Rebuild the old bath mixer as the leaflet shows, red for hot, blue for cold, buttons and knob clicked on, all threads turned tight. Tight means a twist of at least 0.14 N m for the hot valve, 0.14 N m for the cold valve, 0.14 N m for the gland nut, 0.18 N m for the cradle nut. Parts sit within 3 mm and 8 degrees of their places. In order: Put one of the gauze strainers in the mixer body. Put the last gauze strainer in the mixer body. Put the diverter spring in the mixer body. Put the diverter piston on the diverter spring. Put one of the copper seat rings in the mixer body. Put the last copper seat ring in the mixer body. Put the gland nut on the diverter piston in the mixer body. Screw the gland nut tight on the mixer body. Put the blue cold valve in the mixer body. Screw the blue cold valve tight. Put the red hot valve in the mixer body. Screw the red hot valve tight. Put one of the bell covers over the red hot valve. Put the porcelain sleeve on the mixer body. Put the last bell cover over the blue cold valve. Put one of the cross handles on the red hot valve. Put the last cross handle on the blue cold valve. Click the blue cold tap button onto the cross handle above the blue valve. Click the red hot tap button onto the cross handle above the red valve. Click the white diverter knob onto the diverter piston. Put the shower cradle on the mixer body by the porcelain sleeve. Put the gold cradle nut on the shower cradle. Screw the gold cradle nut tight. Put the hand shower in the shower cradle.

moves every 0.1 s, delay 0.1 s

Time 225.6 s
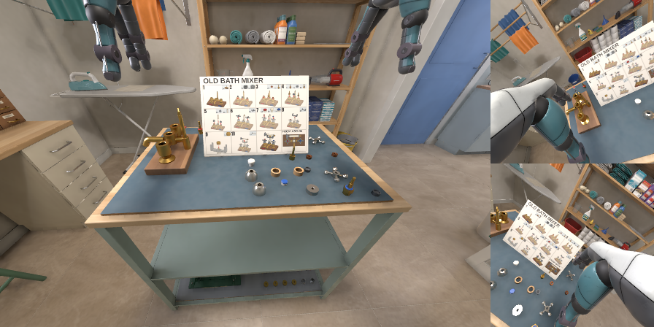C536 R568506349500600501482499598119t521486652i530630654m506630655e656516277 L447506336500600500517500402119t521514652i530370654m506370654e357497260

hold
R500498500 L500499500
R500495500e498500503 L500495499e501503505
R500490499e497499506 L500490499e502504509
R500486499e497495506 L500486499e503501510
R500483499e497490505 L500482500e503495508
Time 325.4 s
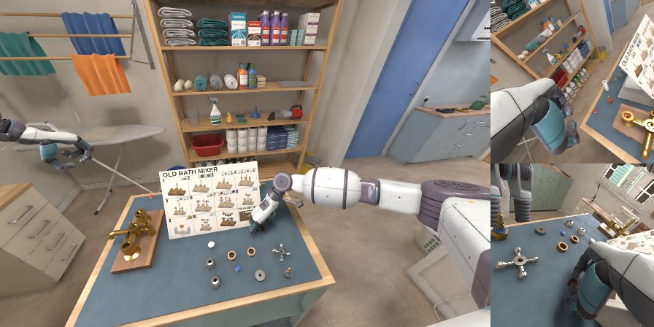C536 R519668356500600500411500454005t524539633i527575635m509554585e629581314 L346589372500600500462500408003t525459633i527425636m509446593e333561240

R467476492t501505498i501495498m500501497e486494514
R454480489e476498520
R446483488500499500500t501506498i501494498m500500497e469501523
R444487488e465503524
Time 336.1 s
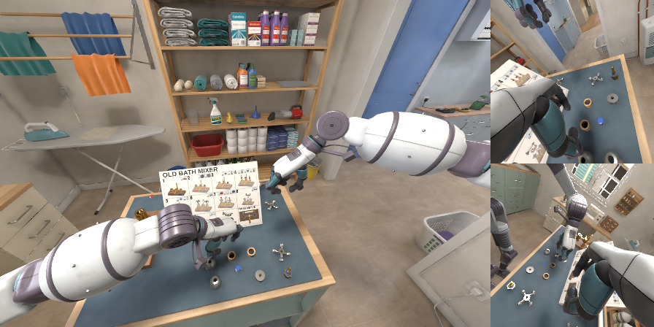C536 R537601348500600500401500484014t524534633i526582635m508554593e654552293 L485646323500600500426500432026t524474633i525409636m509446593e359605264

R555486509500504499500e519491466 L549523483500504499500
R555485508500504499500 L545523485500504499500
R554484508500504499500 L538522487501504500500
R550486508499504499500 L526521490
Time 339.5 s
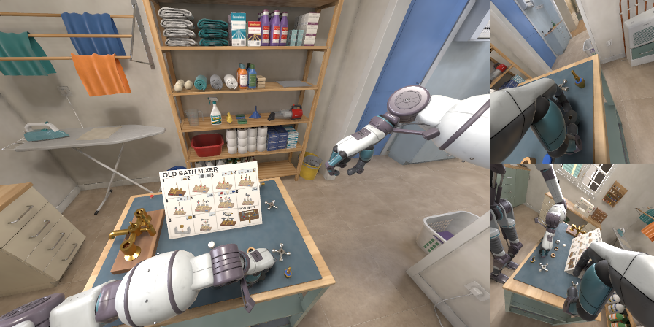C536 R583589355501600500400501496014t524534633i526582635m508554593e667546266 L513673311500600500421500438016t525468632i526417634m509446589e381627266

L498485501500499500500m500500496
L494477504500498500500m500500496
L485472511500494500500e490487506
L474471519500490500500m500500496e483483502
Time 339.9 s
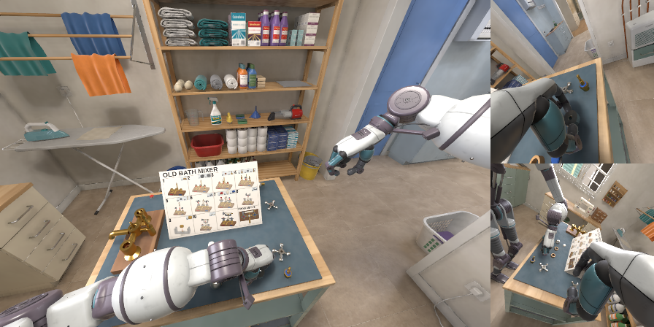C536 R583589355501600500400501496014t524534633i526582635m508554593e667546267 L512667311500600500422500437015t525468633i526417635m509446583e381626268

L464473525500487500500e478482497
L458475529500485500500e476482494
L455478531500483500500m500498499e477482493
L455479532500483501500
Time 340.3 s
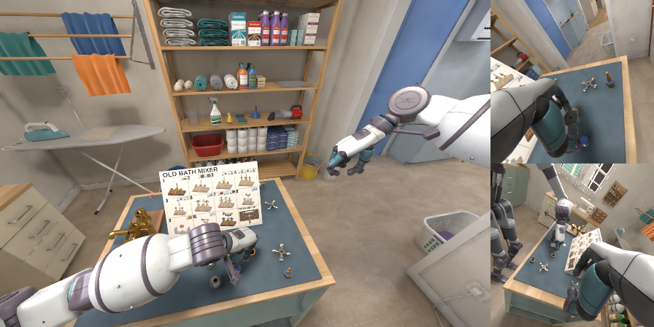C536 R583589355501600500400501496014t524534633i526582635m508554593e667546266 L497655322501600500436501423015t525467633i526417635m509446580e373619267

L454479532500483501500
L454480532500483501500
L452480529500483500500
L451480527500483500500
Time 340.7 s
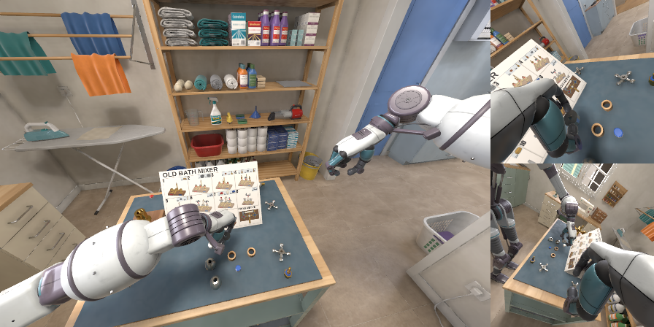C536 R583588355501600500400501496014t524534633i526582635m508554593e667546266 L479646335501600500456500410016t525467633i526417635m509444579e364612263

L449480524500482501500e480480489
L448480521500482501500e481479489
L447479517500482501500e481479486
L447479513500482501500e481481484
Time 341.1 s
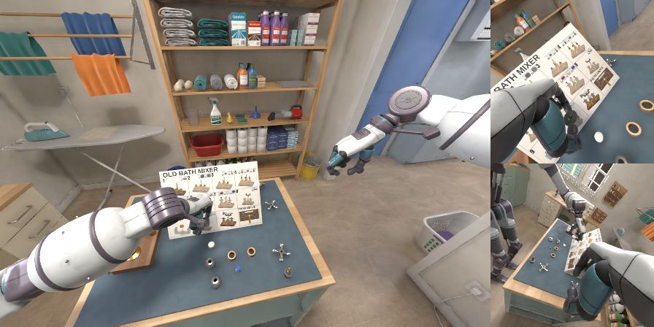C536 R583588355501600500400501496014t524534633i526582635m508554593e667546266 L460639344501600500477500403016t525467633i526417635m509444579e356604259

L446478510500482501500e481480483
L445479507500483501500e481479481
L444480503500483501500e480478479
L444480500500483501500e481478477
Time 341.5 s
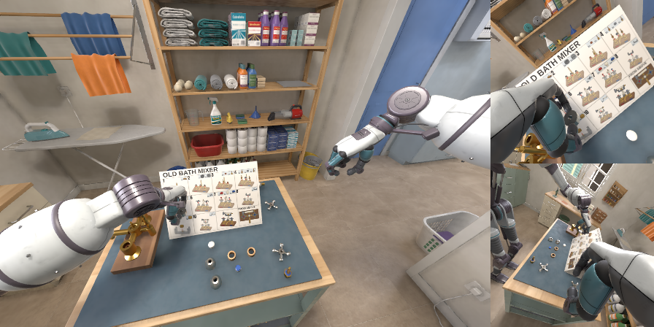C536 R583589355501600500400501496014t524534633i526582635m508554593e667546267 L435630349501600500504500400016t525467633i526417635m509444579e348596252

L444481497500483501500e482478475
L444480496500483501500e483476474
L444483494500482501500e484476474
L443485493500481501500
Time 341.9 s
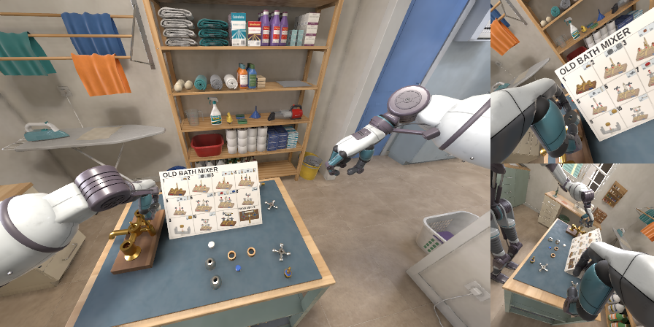C536 R583589355501600500400501496014t524534633i526582635m508554593e667546267 L413622348501600500528500404016t525467633i526417635m509444579e340586241

L444492494500481500500
L446501494500480500500
L457517495499482501500
L473532497499485501500
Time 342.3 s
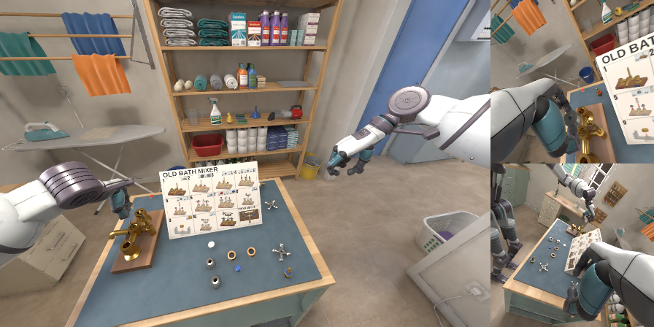C536 R583589355501600500400501496014t524534633i526582635m508554593e667546267 L390620345501600500553500415016t525467633i526417635m509444579e335579231

L489539499500490501500
L497535500500493501500
L501524500500496501500e503508502
L501515500
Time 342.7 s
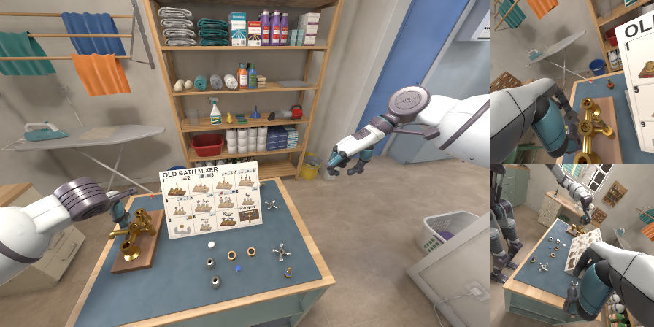C536 R583589355501600500400501496014t524534633i526582635m508554593e667546266 L385634345501600500565499424016t525467633i526417635m509444579e336582228

L501507500
L501504499500499500500
hold
L500500500
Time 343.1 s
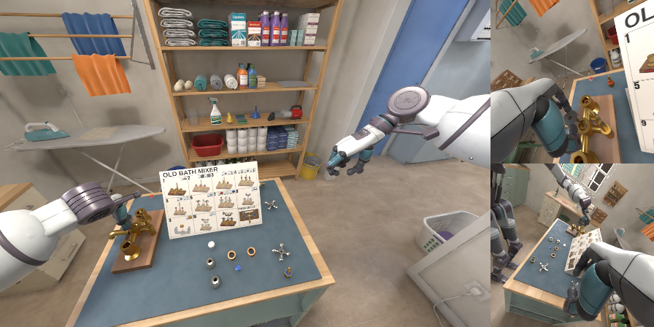C536 R583589355501600500400501496014t524534633i526582635m508554593e667546267 L385637345500600500566500425016t525467633i526417635m509444579e336584229

hold
hold
L501503501
L502506503
L502507502
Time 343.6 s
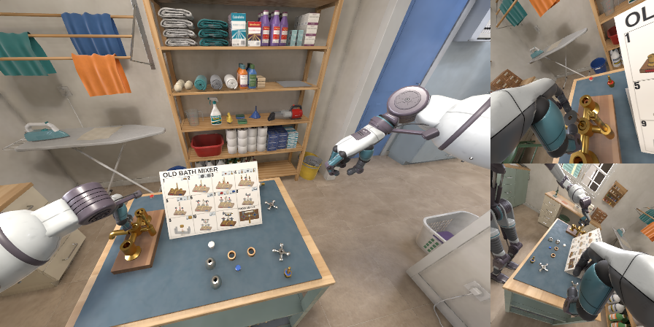C536 R583589355501600500400501496014t524534633i526582635m508554593e667546267 L385638345500600500566500425016t525467633i526417635m509444579e337584229

L501505501
L500504500
L500504500
L500503499
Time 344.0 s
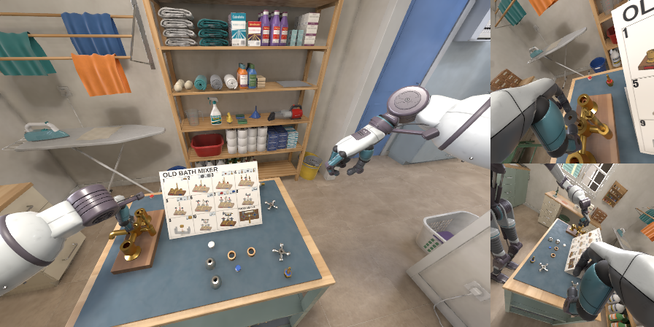C536 R583589355501600500400501496014t524534633i526582635m508554593e667546267 L386640346500600500566500425016t525467633i526417635m509444579e337585230

L500503500
hold
hold
L500499500
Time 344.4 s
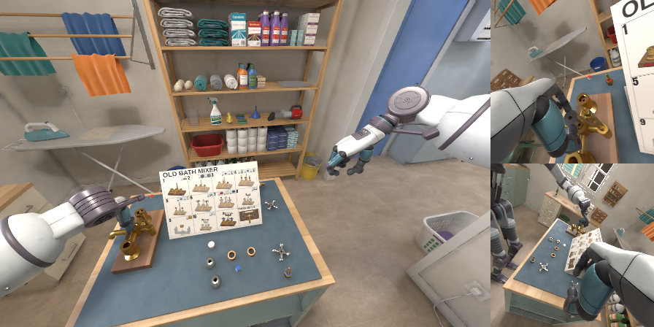C536 R583589355501600500400501496014t524534633i526582635m508554593e667546267 L386641346500600500566500425016t525467633i526417635m509444579e337586230

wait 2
L500506500t501491497i502510497
L500512500t501488495i502513495
L500515499t501487495
L500512500t501486495i502514495
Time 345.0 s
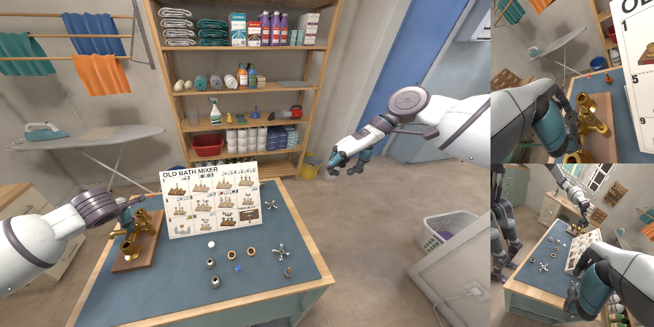C536 R583589355501600500400501496014t524534633i526582635m508554593e667546267 L386644346500600500566499425016t525467633i526418635m509444579e338587230

L501510500
L501507500500503500500
L500503501501516500500
L500502501500530500500
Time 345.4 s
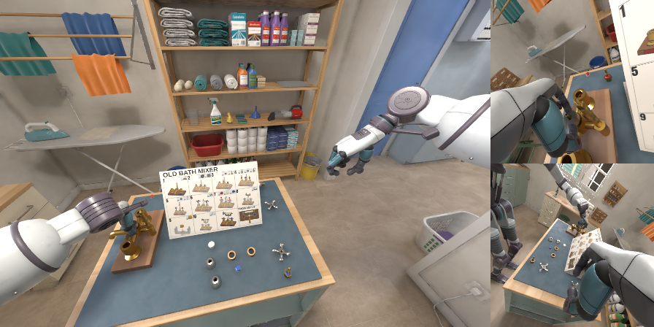C536 R583589355501600500400501496014t524534633i526582635m508554593e667546267 L386647346500600500565500424016t524467633i526418635m509444579e338588229

L499502501500537499500
L500502501500538499500
L500502501500535499500
L500502501499530499500
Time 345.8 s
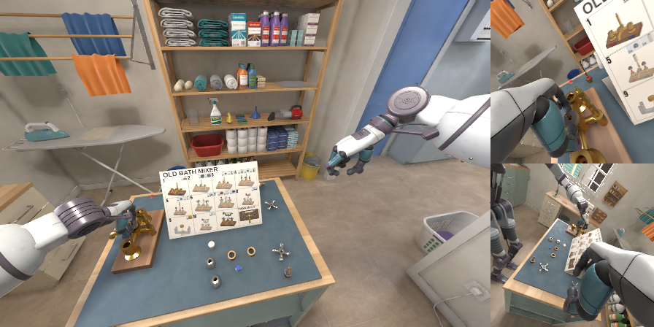C536 R583589355501600500400501496014t524534633i526582635m508554593e667546267 L386647346499600500531500405016t524467633i526418635m509444579e334579221

L501502501499521498500
L500502501500511498500
L500502500500504499500
hold
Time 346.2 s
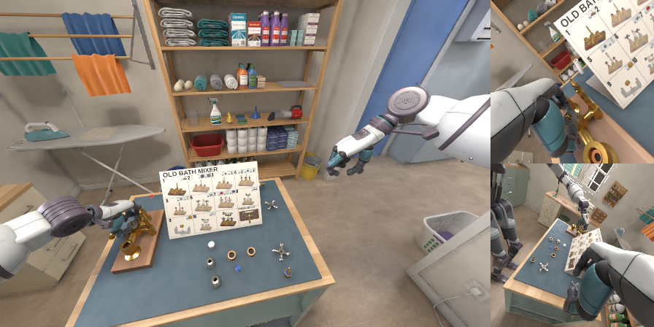C536 R583589355501600500400501496014t524534633i526582635m508554593e667546267 L386647347500600500494500400016t524467633i526418635m509444579e333575219

L501502500
hold
hold
L500502501t501493498i501507498e499498503
L500501501499498500500t500501500i500501500
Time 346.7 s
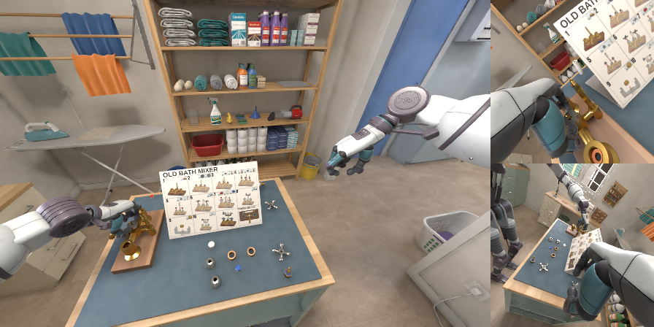C536 R583589355501600500400501496014t524534633i526582635m508554593e667546267 L386647347500600501493501400016t524467633i526418635m509444579e332574219

Li500499500
L499501501500495500500
L499501500500482500500t500501500i500499500
L500501499499468500500i500499500
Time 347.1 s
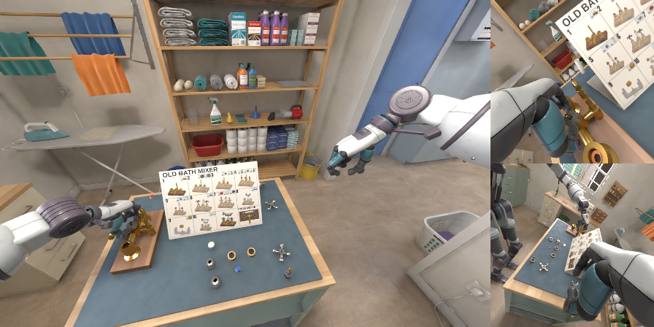C536 R583588354501600500400501496014t524534633i526582635m508554593e667546266 L385647346501600500499500400018t525469633i526416635m509444579e332573218

L501501499499456501500t500504501i499497500
L501500499500449501500t500498499i500501499m500502514
L502500500500446502500t501492497i501508497m500502511e520541538
L501500499499447502500t501486495i502513495m500501505
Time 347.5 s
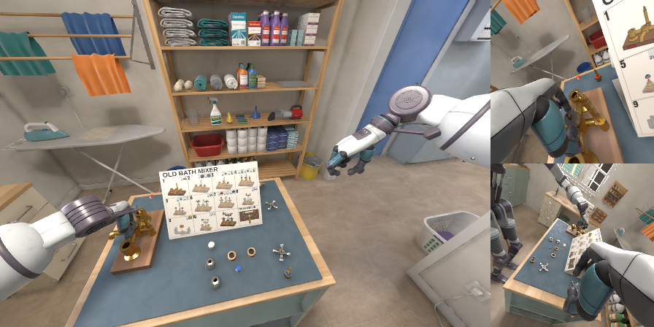C536 R583588354501600500400501496014t524534633i526582635m508554593e667546266 L385647346502600500549499413021t524471634i525414635m509445582e336583224

L501498500499462502500t502485495i502513495m500500496
L501499501i502511496m500500496
L500499503499513502500t503485496m500500496
L499499503499538501500m500500496
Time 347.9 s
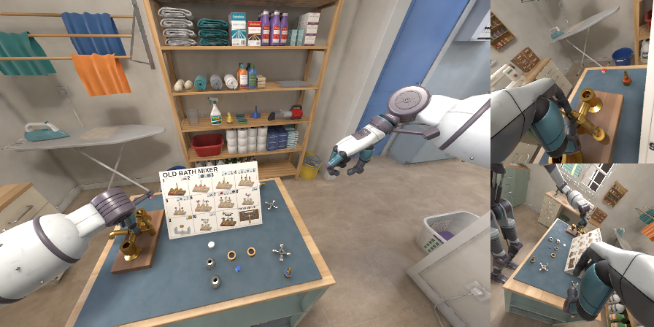C536 R583589355501600500400501496014t524534633i526582635m508554593e667546266 L386648345501600500585499448015t522468633i526419634m509446585e342595235

L498499503500553500500e477457463
L499500503500556499500t503489496i502509496m500500498
L500500503501551499500t500496499i500504499m500500501
L501500503501545498500t499501500i500501500m500500502
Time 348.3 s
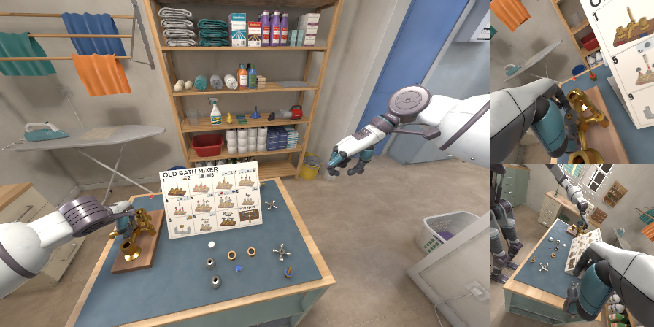C536 R583588355501600500400501496014t524534633i526582635m508554593e667546267 L386647346499600499531499405015t524467633i526418635m509446582e335581224

L501500503501532498500i499500500
L501500502501517498500t499502500i500500499
L501500500501496499500i500499499
L500500500500476499500t500503500i500498499
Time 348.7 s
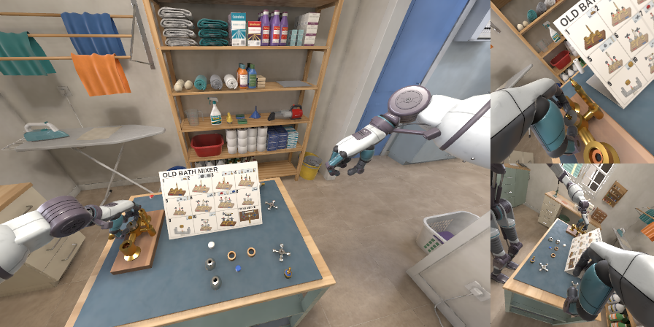C536 R583588354501600500400501496014t524534633i526582635m508554593e667546266 L386647346500600500495500400018t522470634i526417635m509446584e332574219

L500500499500461500500t500503500i500497500
L500500499500452500500t501503499e511527522
L501499499500447501500t502500500i500503501m500500509
L501499499500444502500
